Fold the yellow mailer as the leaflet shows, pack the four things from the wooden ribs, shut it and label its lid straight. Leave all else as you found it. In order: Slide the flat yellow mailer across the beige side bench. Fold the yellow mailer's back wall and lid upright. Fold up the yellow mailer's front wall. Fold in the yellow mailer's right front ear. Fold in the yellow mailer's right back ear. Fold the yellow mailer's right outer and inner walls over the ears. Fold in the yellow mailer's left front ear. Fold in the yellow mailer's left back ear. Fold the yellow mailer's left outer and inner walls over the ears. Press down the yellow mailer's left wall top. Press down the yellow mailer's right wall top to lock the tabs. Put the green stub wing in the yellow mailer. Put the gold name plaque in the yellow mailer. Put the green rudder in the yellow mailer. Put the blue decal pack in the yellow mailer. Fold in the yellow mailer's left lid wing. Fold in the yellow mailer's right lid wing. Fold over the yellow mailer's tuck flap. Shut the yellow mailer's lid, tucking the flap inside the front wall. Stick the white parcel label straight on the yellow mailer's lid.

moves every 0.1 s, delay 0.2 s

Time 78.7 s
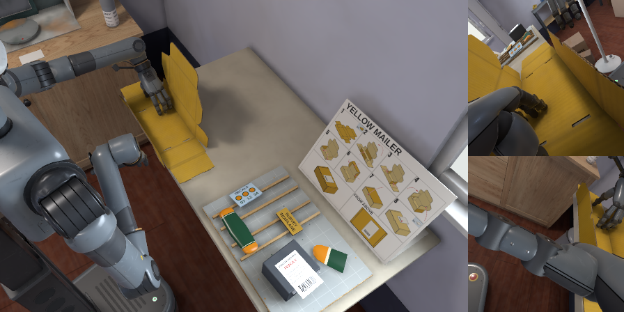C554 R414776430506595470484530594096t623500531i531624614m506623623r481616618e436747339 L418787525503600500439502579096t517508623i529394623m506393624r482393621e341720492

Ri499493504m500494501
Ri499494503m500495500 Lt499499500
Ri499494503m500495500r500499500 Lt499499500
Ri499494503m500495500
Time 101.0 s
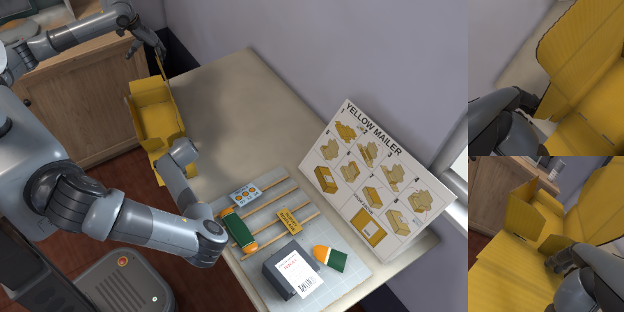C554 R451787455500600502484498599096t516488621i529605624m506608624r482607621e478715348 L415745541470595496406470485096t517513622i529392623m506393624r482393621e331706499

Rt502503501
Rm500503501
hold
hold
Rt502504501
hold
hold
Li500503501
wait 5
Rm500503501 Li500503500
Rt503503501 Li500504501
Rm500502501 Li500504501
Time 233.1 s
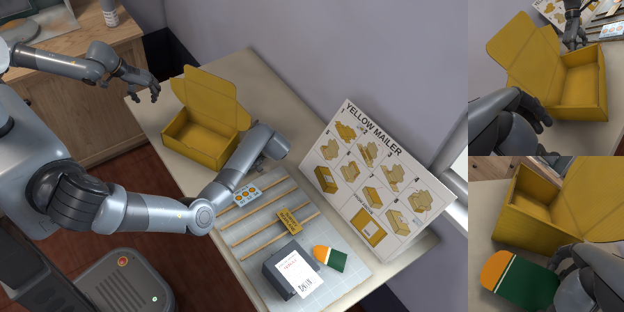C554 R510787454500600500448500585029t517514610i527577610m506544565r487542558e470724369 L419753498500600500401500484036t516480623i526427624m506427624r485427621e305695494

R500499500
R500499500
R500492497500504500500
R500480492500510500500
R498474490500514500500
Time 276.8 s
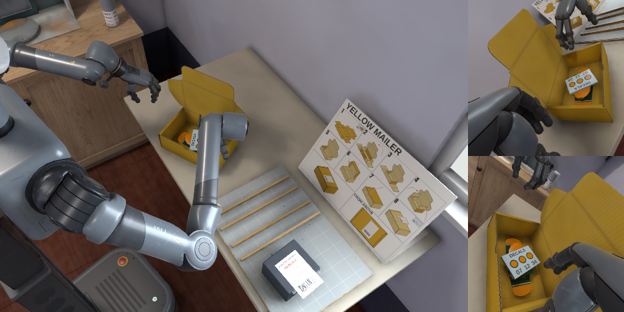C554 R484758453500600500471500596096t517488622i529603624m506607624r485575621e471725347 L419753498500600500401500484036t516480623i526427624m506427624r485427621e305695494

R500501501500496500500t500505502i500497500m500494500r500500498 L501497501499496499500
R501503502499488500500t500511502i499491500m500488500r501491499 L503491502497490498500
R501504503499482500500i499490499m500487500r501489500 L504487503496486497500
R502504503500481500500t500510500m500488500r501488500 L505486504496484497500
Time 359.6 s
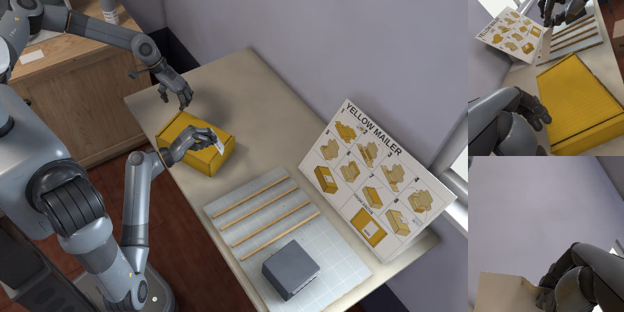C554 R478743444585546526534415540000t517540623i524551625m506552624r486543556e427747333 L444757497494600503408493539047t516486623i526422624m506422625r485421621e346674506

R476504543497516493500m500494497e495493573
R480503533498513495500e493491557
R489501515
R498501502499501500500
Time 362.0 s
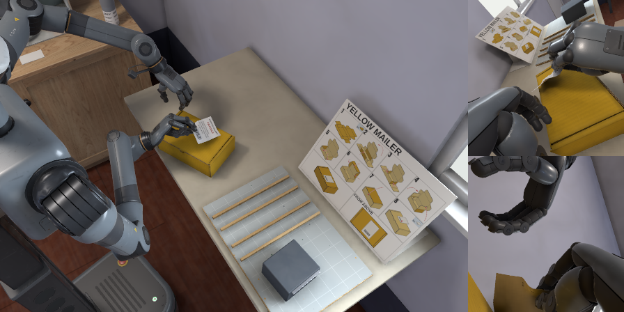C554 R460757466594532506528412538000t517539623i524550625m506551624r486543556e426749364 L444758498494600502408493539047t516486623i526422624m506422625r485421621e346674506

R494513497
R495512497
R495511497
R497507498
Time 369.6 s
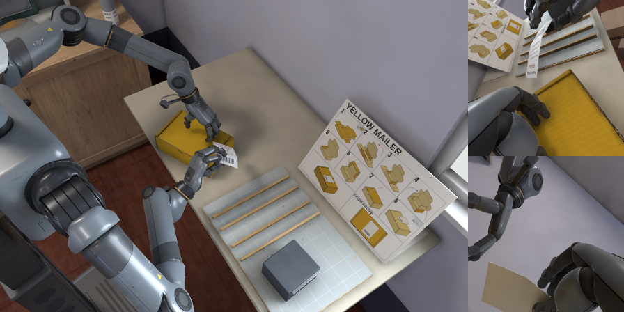C554 R485750431580532551506412547019t517528624i525564625m506563624r487540566e459720312 L466766472481598510413478544067t517495624i527411624m506411624r484411621e378676496

hold
Lm500499501
hold
hold
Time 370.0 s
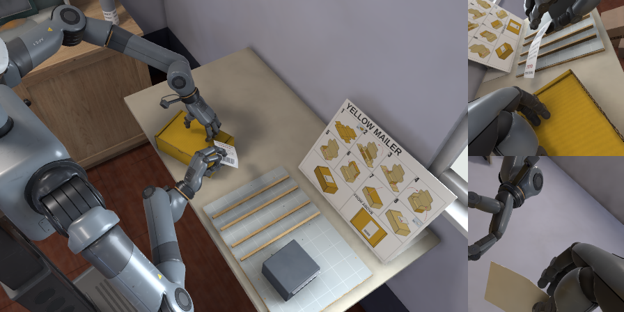C554 R485750431580532551506412547019t517528624i525564625m506563624r487540566e459720312 L466766472481598510413478544067t517495624i527412625m506411624r484411621e378676496

L496496503500500502500t500498500i500505500m500504501r500504500
R498501504500501500500 L494485506500500500500t500492500i499509500m500509501r501509500
R488500516498507499500t501500499 L488477515498498496500t500489500i499511500m500512500r501512500
R478499528496515499500 L478478525496497493500t500490500i499512500m500512500r501512500
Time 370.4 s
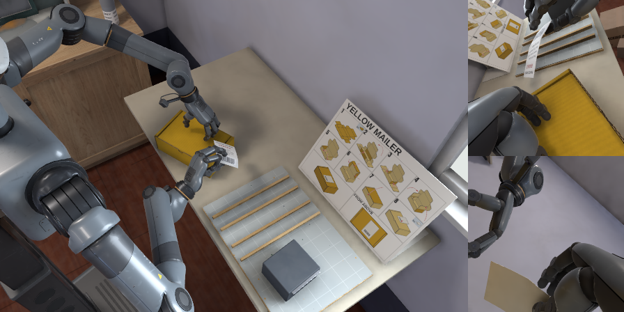C554 R485750431580532551506412547019t517528624i525564625m506563624r487540566e459721312 L465765473480598510413478545064t517495624i527416625m506413625r484413621e378675497

R472498534495518499500 L468484534496497492500t500490500i499510500m500512500r501512500
R470498536494518499500 L463490540496498492500t500491500m500506500r500505500
R472498536494518499500e470534558 L462498542497499495500t500501500i500502500m500501500r500504500
R473499535494518499500t500500501e469526562 L464505537t500492499i499506499m500504499r500502500
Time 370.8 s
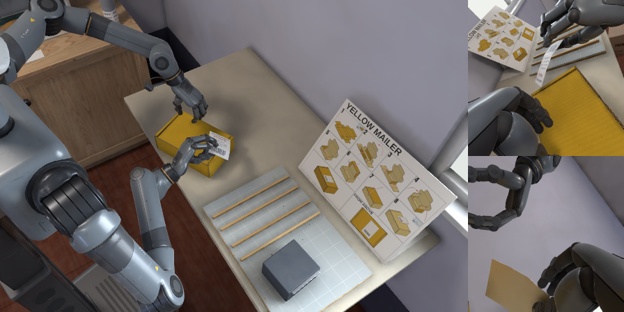C554 R476750443589533531515414549019t517528623i525564625m506563624r487540566e452735324 L455756485491599505410489542037t517482624i526429625m506428625r485428621e362672503

R475500534495517499500e468518562 L478505522t500498500i500501500m500502500
R476501532495516500500t499500501e468510559 L493502507t500495499i500503499m500502499
R479505526496512500500 Lt500499500i500498500
R484509520498508500500 Li500498500
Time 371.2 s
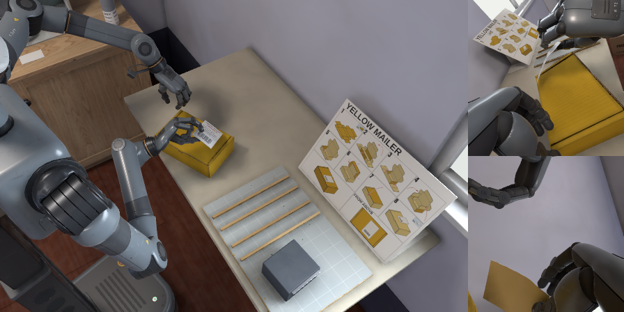C554 R465749458594533503527418551019t517528624i525564625m506563624r487540566e439747351 L443757498494600503409493542028t517477624i525433625m506431625r485430621e345674506

R489513513
R492515507
R494516502
R494517499
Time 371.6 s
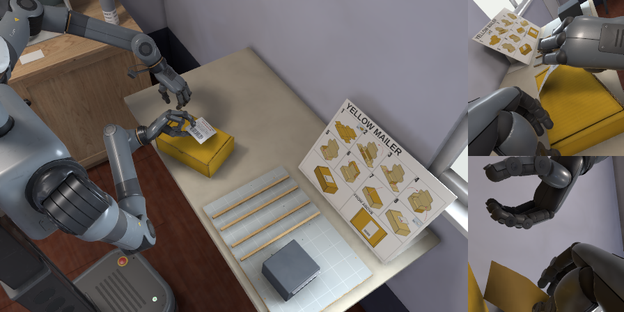C554 R459754465594532492532420550019t517528624i525564625m506563624r487540566e429747367 L443758498493600503409493542029t517476624i526431624m506431624r485431621e345674506

R495517498t500501499 L500500500
R495515497
R496514497
R496513498e499500502
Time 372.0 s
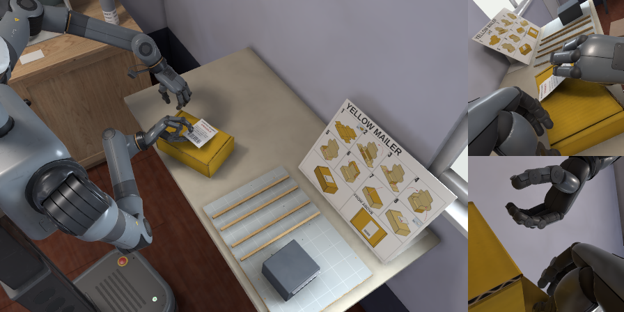C554 R456761465594532493532420550018t517528624i525564625m506563624r487540566e427748368 L443757498493600503409493542029t517476624i526431625m506431624r485431621e345674506

R498508499t500499500
hold
R500500500
hold
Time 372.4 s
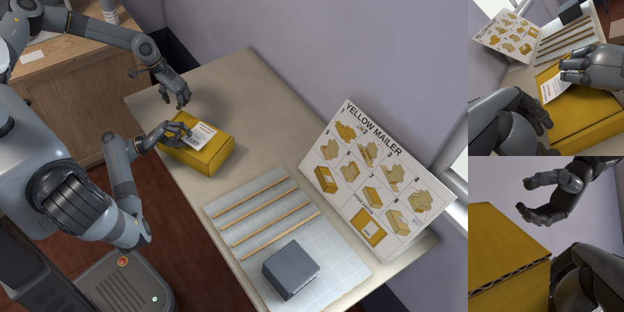C554 R455765464594532493532420550018t517529623i525564625m506563624r487540566e426748369 L443758498493600503409493542029t517476624i526431625m506431624r485431621e345675506

hold
Rt500500501
R500500499
R499499499
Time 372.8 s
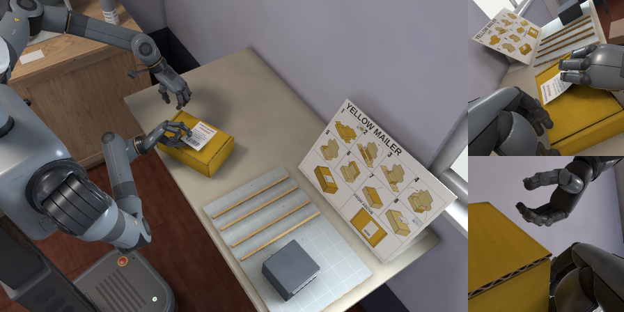C554 R455765464594533493532420550019t517528623i525564625m506563624r487540566e426748369 L443758498493600503409493542029t517476624i526431625m506431624r485431621e345675506

R499499499t501500500
hold
hold
R499500498500499500500 L514501485499502497500
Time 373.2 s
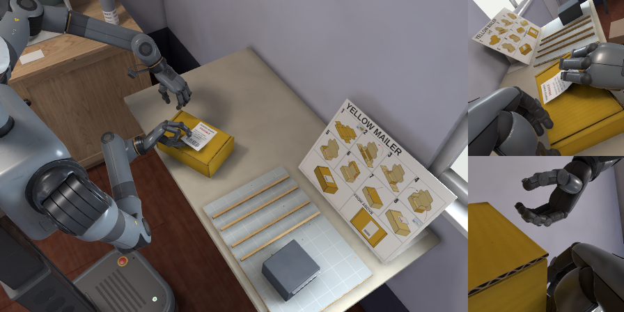C554 R455765464594533493532420550019t517528624i525564625m506563624r487540566e426748369 L443758498493600503409493542029t517476624i526431625m506431624r485431621e345675506

R498500497500498500500 L528503470498504495500
R499500497500498500500 L533505466497504495500
R500500498 L531506469498503496500
L526508472499501497500
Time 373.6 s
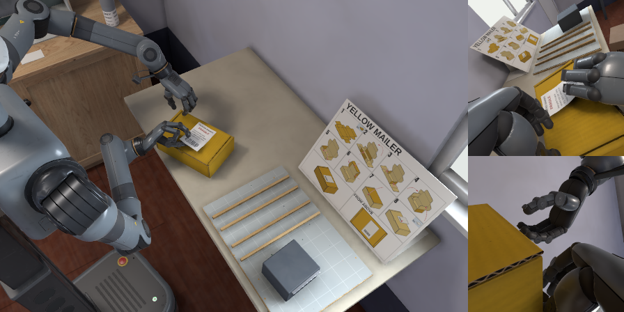C554 R454765463594533495531420551019t517528624i525564625m506563624r487540566e426748367 L451758489498600501411498545029t517476624i526431625m506431624r485431621e350677506

Rt499500500 L522509475
L520509476
L519508479
L512505486
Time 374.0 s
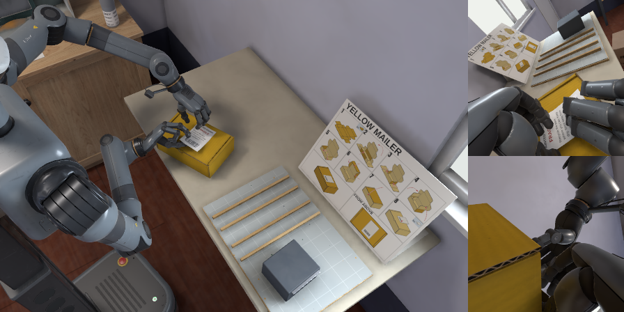C554 R454765463594533495531420551019t517528624i525564625m506563624r487540566e426748367 L462762477501600499412501547029t517476624i526431625m506431624r485431621e360681503

hold
hold
hold
hold
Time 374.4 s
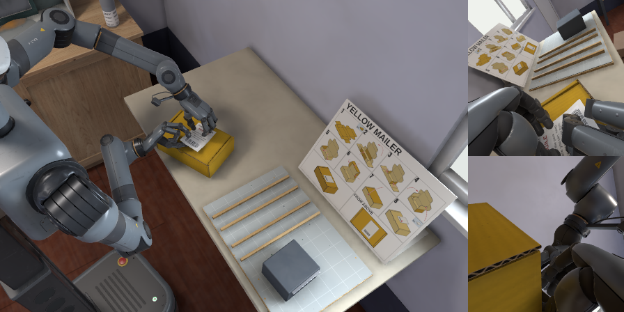C554 R454765463594533495531420551019t516528624i525564625m506563624r487540566e426748367 L466764472501600499411501546029t517476624i526431625m506431624r485431621e367682501

hold
Rt500499499 L500506500500501500500
L499511501
L498512501
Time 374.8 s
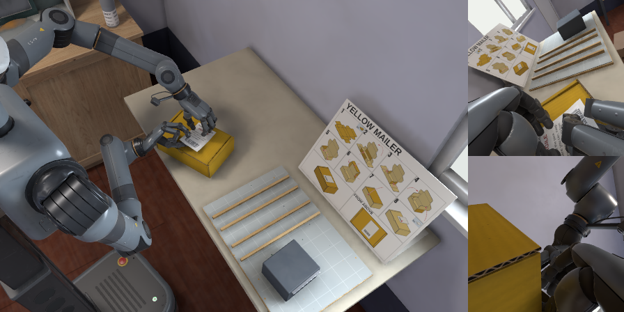C554 R454765463594533495531420551019t516528624i525564625m506563624r487540566e426748367 L466764472501600499412501547029t517476624i526431625m506431624r485431621e366682501

L499510500
L500509500
Rt499500501 L499511500
Rt498501501 L499511500
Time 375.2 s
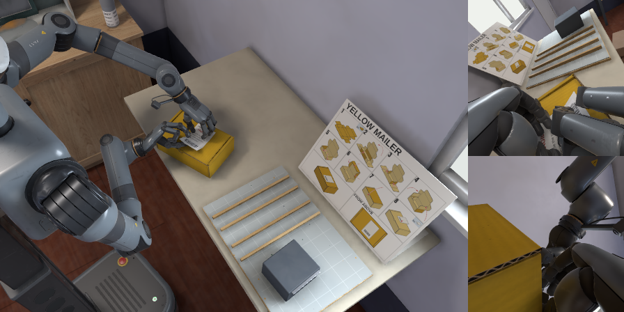C554 R454765463594533495530420551020t518527623i525564625m506563624r487540566e426748367 L466768473501600499412502547029t517476624i526431625m506431624r485431621e367685501

hold
Rt497501500 Lt499500500
hold
Rt497500499 Lt498499500
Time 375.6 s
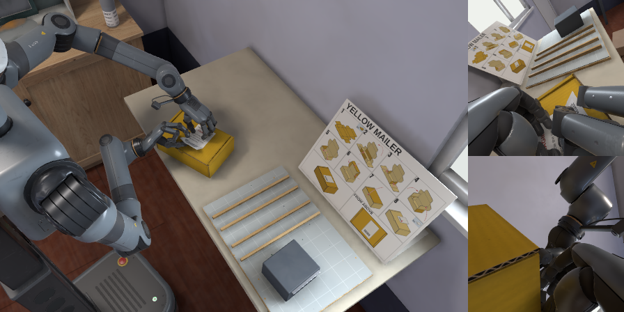C554 R454765463594532495530419551019t519528624i525564625m506563624r487540566e426748367 L466768473501600500412501547029t518476623i526431625m506431624r485431621e367685501

Lt499500500m500499500
Rt496500499 Lt499495499i500503499m500501500
R500500498 Lt500491499i500505499m500502500
R499500496 Lt500487498i499507499m500503500
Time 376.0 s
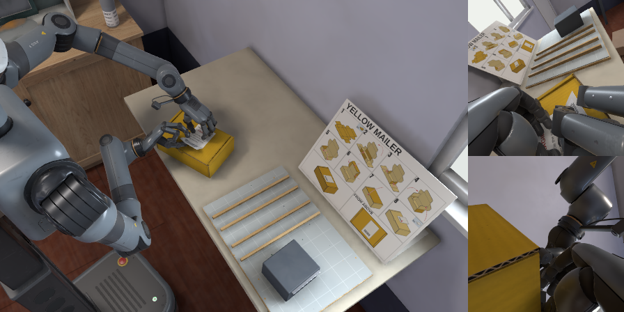C554 R454765463594533495530419551019t518527623i525564625m506563624r487540566e426748367 L466768473501600500412501547029t517476623i526431624m506430624r485431621e367685501

R498500495t496501500 Lt500486497
R497499495 Lt500491498
R497499496 Lt500498500i500499500
Lt500504502i500496501m500498501
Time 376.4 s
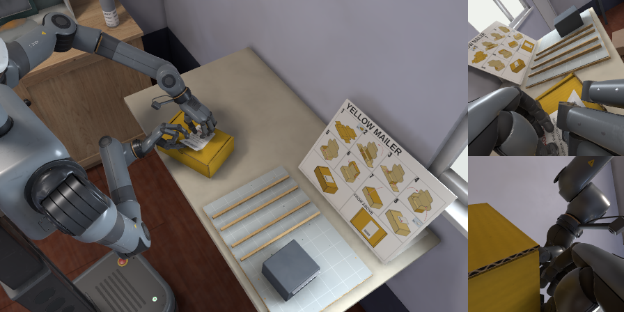C554 R453765462594533495530420551019t518528624i525564625m506563624r487540566e426748365 L466769473501600500412501547013t518466621i525438623m506434623r485431621e367685501

Lt499507502i501494501m500497501
Lt499508502
Rt496500500 Lt499510503i501494502m500496502
R497499496499499500500
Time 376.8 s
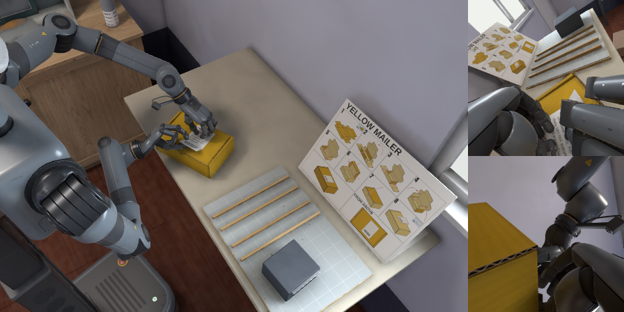C554 R453765461594532495530419551019t517528624i525564625m506563624r487540566e426749365 L466769472502600499412502547010t518463621i525438623m506435623r485431621e367686501

R495499492499498500500 Lt499510503
R494499489500497500500
R494498488500495500500 Lt498508502
R495495485500491500500t497500499e515500474 Li500497500
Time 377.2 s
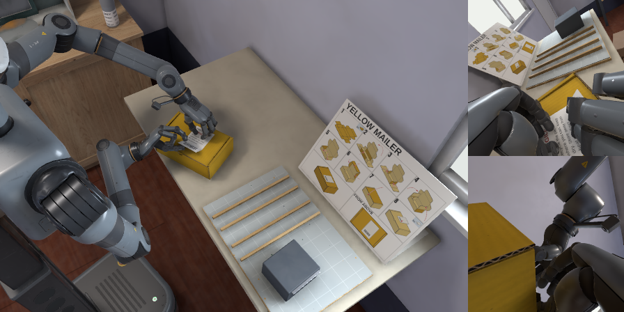C554 R452765459595532497529420552019t517528624i525564625m506563624r487540566e426749362 L466768472502600499412502547017t519467622i525434624m506433624r485431621e367686501

R500494482500487500500t502502500
R512490479500484500500t503502500
R523486476500483500500
R531484475500483500500e546473450
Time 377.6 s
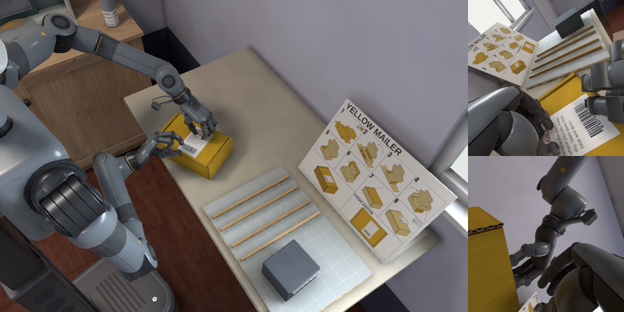C554 R450762452594533512521420556018t515529624i525564625m506563624r487540566e432749351 L466768472502600499412502547019t519468622i525432624m506433624r485431621e367686501

R536484475500483499500
R540484475500485499500
R542485475500486500500
R543484476500487500500
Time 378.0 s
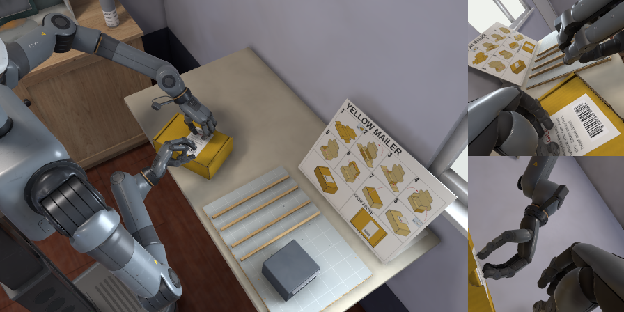C554 R461756442589532533508419559017t516530624i525564625m506563624r487540566e450738329 L466768472502600499412502547019t519468622i525431624m506433624r485431621e367685501

R541485478499488499500
R527492487499493500500e517464485
R510498497500498500500
hold
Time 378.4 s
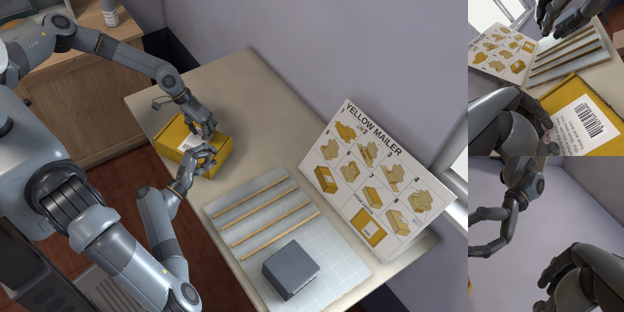C554 R480749430580533551494420560017t516530624i525564625m506563624r487540566e464715312 L466768472502600499412502547019t519468622i525431624m506433624r485431621e367685501

hold
hold
hold
R502502502
R503503503
